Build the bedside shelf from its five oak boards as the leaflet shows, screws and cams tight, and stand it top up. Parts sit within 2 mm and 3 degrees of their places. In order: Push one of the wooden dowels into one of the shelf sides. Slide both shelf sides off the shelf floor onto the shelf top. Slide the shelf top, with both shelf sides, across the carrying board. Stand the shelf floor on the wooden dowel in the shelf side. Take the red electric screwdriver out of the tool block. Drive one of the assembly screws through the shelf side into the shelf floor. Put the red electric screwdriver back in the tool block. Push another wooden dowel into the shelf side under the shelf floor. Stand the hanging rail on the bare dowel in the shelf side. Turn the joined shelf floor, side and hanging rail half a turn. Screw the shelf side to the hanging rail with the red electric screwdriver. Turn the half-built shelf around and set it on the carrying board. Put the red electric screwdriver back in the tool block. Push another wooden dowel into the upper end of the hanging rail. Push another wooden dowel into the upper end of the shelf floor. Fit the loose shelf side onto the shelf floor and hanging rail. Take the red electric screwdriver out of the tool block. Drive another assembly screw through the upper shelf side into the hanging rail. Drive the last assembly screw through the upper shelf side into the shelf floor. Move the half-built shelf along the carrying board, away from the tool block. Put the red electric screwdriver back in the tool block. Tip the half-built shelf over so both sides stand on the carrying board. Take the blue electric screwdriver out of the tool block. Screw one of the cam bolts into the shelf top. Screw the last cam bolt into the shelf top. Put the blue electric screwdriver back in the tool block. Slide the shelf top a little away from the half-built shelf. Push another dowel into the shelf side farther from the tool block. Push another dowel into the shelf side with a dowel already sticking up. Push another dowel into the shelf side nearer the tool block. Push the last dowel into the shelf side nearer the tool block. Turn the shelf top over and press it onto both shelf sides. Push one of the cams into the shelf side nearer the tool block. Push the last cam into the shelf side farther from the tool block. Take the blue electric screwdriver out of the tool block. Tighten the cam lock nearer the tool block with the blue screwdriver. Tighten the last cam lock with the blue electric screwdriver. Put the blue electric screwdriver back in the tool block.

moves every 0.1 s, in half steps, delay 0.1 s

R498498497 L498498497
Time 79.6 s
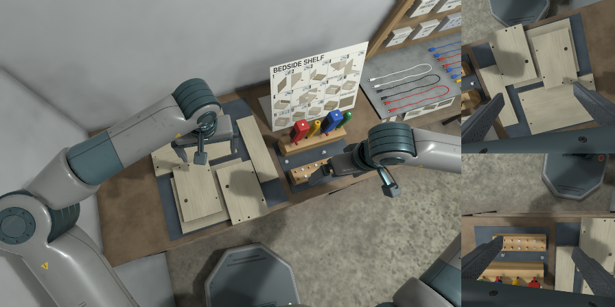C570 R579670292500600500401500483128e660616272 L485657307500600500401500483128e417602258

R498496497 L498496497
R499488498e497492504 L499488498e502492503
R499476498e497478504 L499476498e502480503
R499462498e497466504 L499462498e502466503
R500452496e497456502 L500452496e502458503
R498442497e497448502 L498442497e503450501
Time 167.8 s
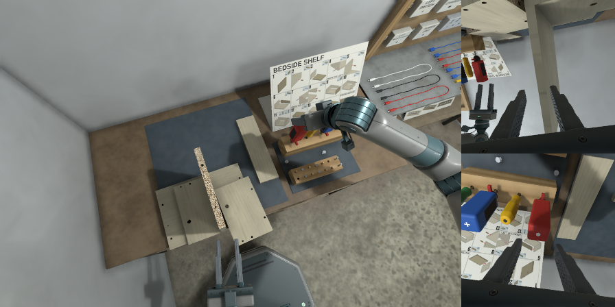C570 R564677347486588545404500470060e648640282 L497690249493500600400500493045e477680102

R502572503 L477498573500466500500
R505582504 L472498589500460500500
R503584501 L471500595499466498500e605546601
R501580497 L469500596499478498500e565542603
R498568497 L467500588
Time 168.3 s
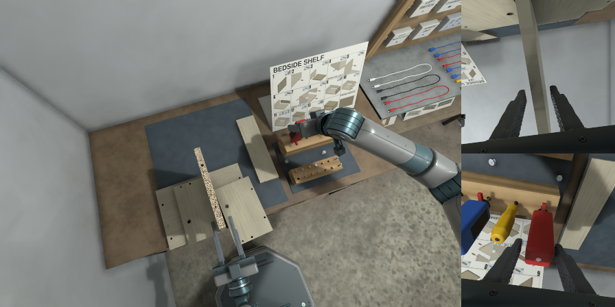C570 R565695348485588545405500469060e648647278 L492690268469500595405500469045e500690120

R495556496 L468500578
R496532497 L474500563
R500516496 L480498550
L490498531
R501498497
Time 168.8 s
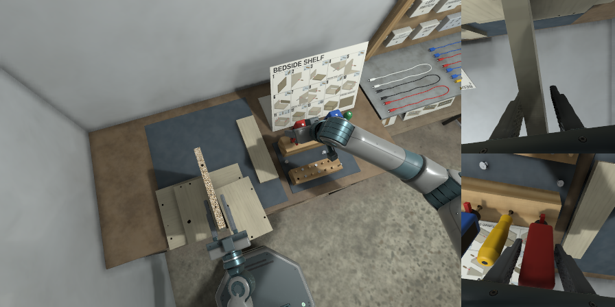C570 R565703348486588545405500469060e648650276 L486690283468500595405500468045e499695134

hold
hold
hold
R498496497500500500460
R499498498500500500460
R499498498500500500460
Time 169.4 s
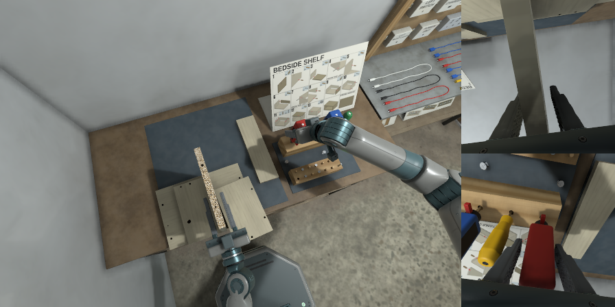C570 R565703348485588545405500469042e648650276 L486690283468500595405500468045e499695135

R499498498500500500490
R499498498500500500490
R499498498500500500490 L499500498500498500460
Re500494504 L499498498500498500460
L499498498500500500460
L499498498500500500483
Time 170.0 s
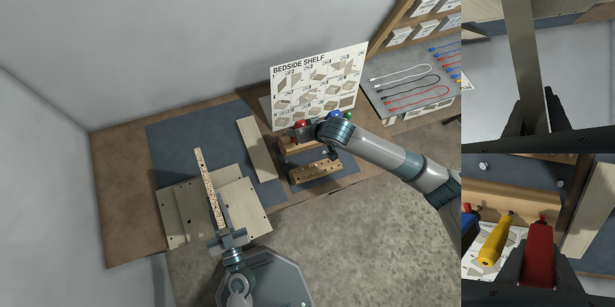C570 R565703348485588544405499469042e648649276 L486690283467500594406500467017e499695135

hold
hold
hold
hold
hold
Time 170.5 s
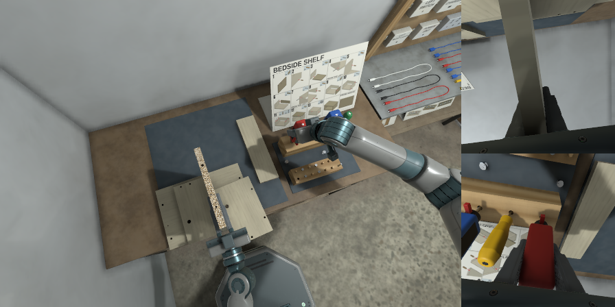C570 R565703348485588544405499469042e648649276 L486690283467500594406500467018e500695135

hold
hold
hold
hold
hold
hold
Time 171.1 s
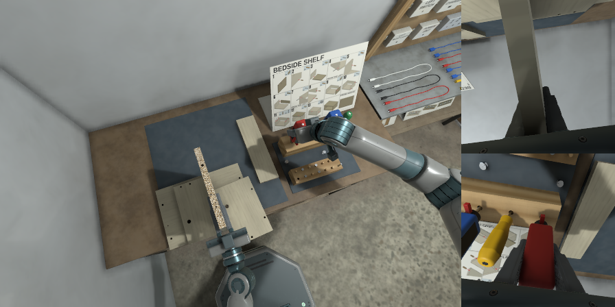C570 R565703348485588544405499469042e648649276 L486690283467500594406500467018e500695135

hold
hold
hold
hold
hold
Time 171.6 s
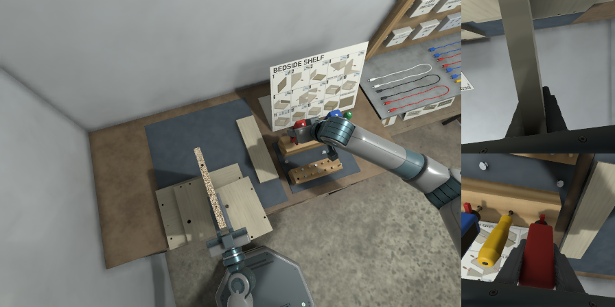C570 R565703348485588544405499469042e648649276 L486690283467500594406500467018e500695135

R499474498 L499478498
R499448498 L499454498
R499414498 L501430497
R499398498 L498410497
R498400497 L498402497e476506523
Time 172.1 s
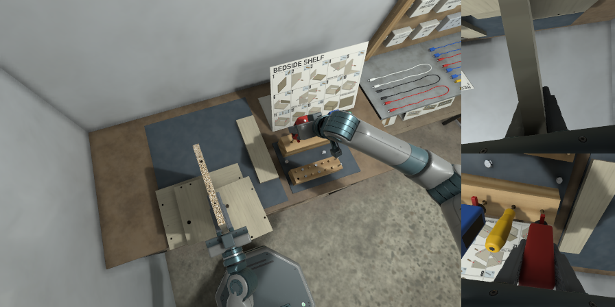C570 R565692348486589544405500470042e648645279 L487682283467504594406501467018e495696137

R498414497 L498404497e476506527
R498428497 L499408498e481506531
R501440497 L494414501e478508535
R500458496 L477428513e466510546
L455446526e447508553
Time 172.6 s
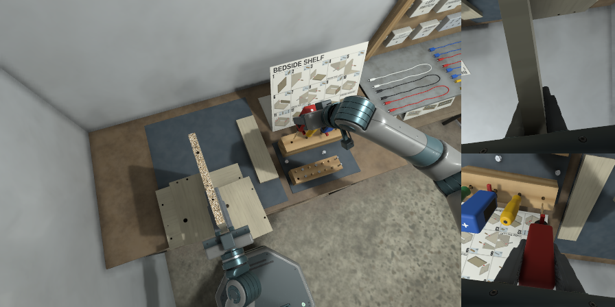C570 R565677349485588544405499469042e648639282 L486665284467503594406501467018e490697144

L431466541e428506559
L417480552e420502561
L408490556e414496560
L410490556e417492556
L419490548e426490548
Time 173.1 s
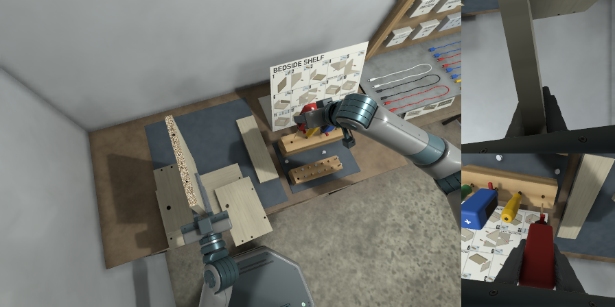C570 R565677349485588544405500469042e648639282 L469662295468502595405501468018e472697156

L432490538e442490540
L457492522e465494524
L480492509e485498513
hold
hold
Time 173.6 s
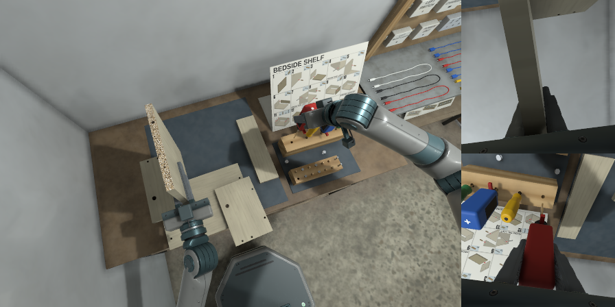C570 R565677348485588544405500469042e648639282 L459662301467502594406501467018e465695161

hold
L500492496
hold
hold
R499494494
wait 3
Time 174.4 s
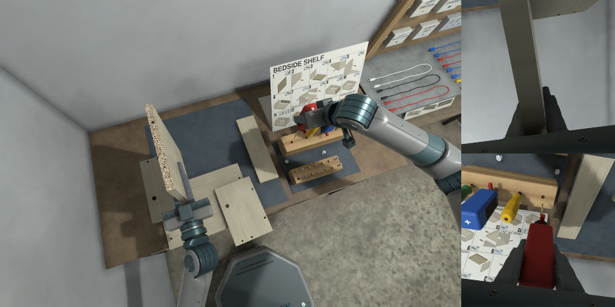C570 R565676348485588544405500470042e648639282 L459661301467502594406501467018e465695161

hold
Le467492507
Le435482511
L501492497e410472519
Le404466524
Le404464529
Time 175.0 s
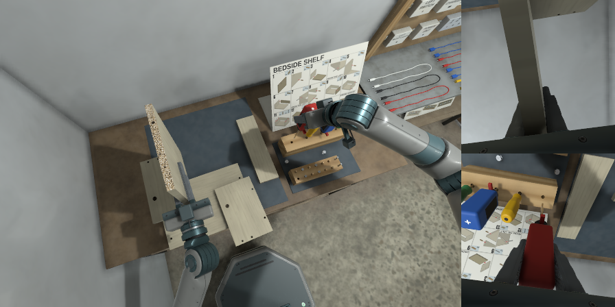C570 R565676348485588544405500469042e648639282 L460662301467502594406501467018e452692164

Le406460532
Le407454534
R503494496 Le421456531
L500492496e444468522
Le454472521
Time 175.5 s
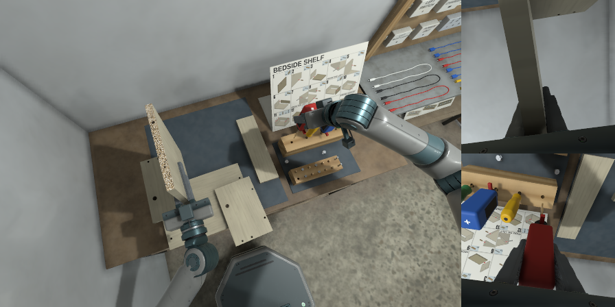C570 R565677348485588544405500470042e648639282 L460662301467502594406501467018e438685168

hold
hold
hold
hold
L503484498512502498500
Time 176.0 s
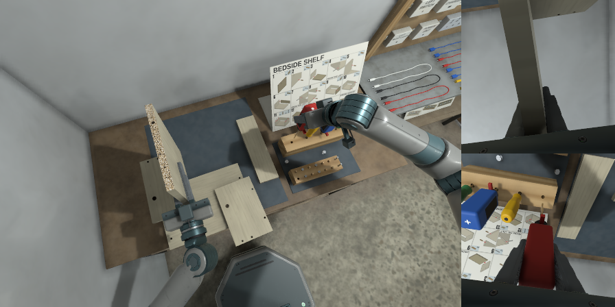C570 R565676348485588544405500469042e649639282 L460662301467502594406501467018e434683170

L504478500525502491500
L506470503539504480500
L508468502547504473500
L513462502551508469500
L514462501552510466500
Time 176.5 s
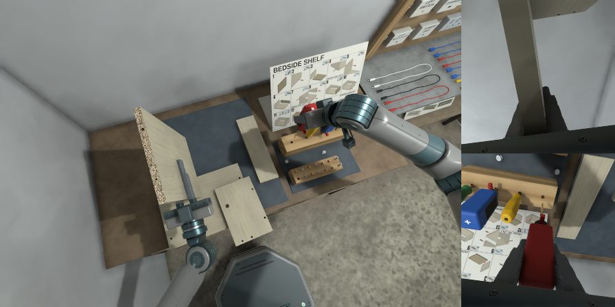C570 R565676348485588544405500469042e649639282 L461656302469478593407525475018e444688165

L516460500549514465500
L516460500549518465500e527512519
L515462498547522465500e505500529
L515462498547526465500e491494537
L516468500545528461500e486490545
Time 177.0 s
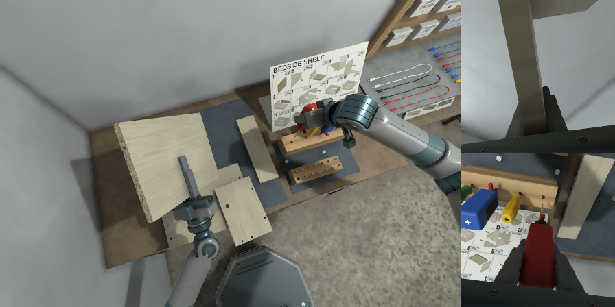C570 R565677348485588544405500470042e649639282 L464649303472453584417555503018e449690168

L515478503542530460500e485488550
L515490510539534460500
L512502516536536459500
L509512520533538456500
L510520522530540456500
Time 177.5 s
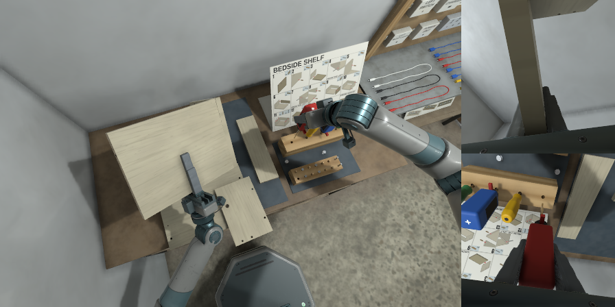C570 R565677348485588544405500470042e649639282 L468649306476438575443572541018e447688179

L513528518526542453500
L514532513524542452500
L516534507519542452500
L516534500516542452500
L514534492514540448500e507500517
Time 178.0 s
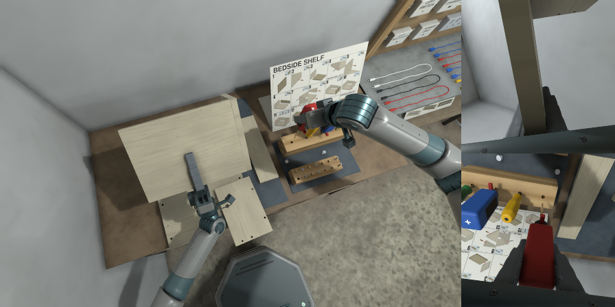C570 R565677348485588544405500470042e649639282 L471658309478435572488576564018e447687186

L510534485511540446500
L508534477508540445500
L504530470504538445500
L504526463501536444500
L504520459497534442500
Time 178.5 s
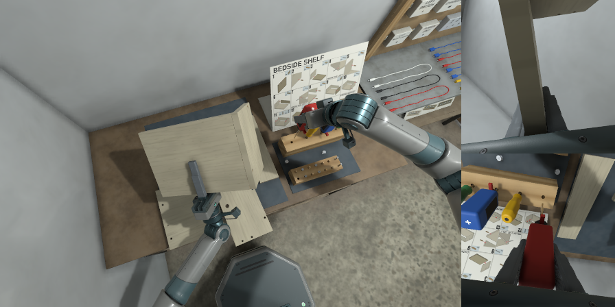C570 R565677348485588544405499469042e649639282 L473667305475442578538568563018e446687181

L507514455496532440500
L509508451493530439500e486500451
L510506448491526439500e488500447
L509508447489522440500e489500444
L511514446486520439500e495502443
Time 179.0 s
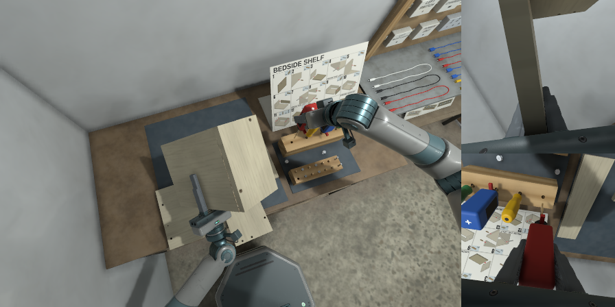C570 R565676348485588544405500469042e649639282 L475671295470463588577545545018e444688168

L512520445484516440500e498502444
L512524445482514439500e502502446
L513526446482510439500e504502450
L512528452483508445500
L510530457488504454500
